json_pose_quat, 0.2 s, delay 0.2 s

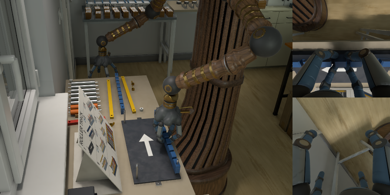R 418 -620 656, 0 0 -100, 0 100 0, 195, tips 0 -110 179, 109 0 179, 0 109 179, -109 0 179. L 464 400 829, 4 -1 -100, -48 87 -3, 27, tips 0 27 177, 26 0 177, -1 -20 178, -20 -1 178. Base. Camera 1090 1406 1753, -39 -76 -51, -90 44 3
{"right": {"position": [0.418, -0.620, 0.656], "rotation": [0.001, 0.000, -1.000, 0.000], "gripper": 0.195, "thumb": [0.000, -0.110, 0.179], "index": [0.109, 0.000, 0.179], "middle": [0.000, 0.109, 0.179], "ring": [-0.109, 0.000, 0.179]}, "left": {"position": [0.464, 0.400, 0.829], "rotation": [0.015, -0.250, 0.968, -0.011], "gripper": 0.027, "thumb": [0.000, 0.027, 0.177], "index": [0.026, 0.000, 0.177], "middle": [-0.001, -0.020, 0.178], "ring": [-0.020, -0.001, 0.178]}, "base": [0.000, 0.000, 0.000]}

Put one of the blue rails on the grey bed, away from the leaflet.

{"right": {"rotation": [0.000, 0.000, -1.000, 0.000]}, "left": {"position": [0.463, 0.401, 0.820], "gripper": 0.012, "thumb": [-0.002, 0.014, 0.170], "index": [0.009, -0.010, 0.167], "middle": [0.010, -0.004, 0.168], "ring": [-0.005, 0.010, 0.169]}}
